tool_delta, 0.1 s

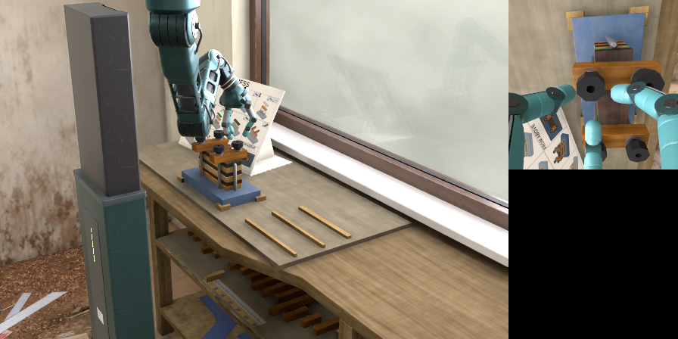R -63 697 2072, 1 100 2, -100 1 3, 43, tips 0 -30 152, 26 15 152, -25 15 152. Base. Camera 926, 0 37 93, 100 0 0

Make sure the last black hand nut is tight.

R492516500500502482501t500500500i501501501m498501501 B500500500
